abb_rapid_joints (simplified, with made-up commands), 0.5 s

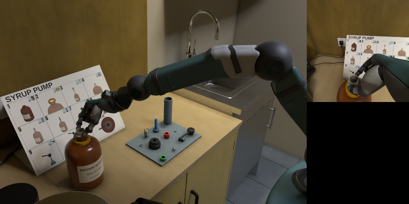R joints -32 30 83 14 54, 657 413 1006, 10 64 -76, 99 -15 1, 16, tips 15 25 124, 15 67 126, 7 44 66. Torso joints 507. Camera -4 781 1500, 61 -64 -48, -72 -69 0
MoveAbsJ [-31.8,30.5,83.3,13.6,54.3], v10, fine, tool0;
g_MoveTo 15.9;
Set_thumb [15.4,24.8,124.4];
Set_index [15.3,67.4,125.7];
Set_middle [6.9,43.9,66.2];
Set_torso [506.7];

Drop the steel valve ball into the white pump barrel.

MoveAbsJ [-30.0,25.4,87.8,14.1,54.2], v80, fine, tool0;
g_MoveTo 12.1;
Set_thumb [15.4,28.4,123.9];
Set_index [15.2,65.4,125.2];
Set_middle [5.9,43.8,73.9];
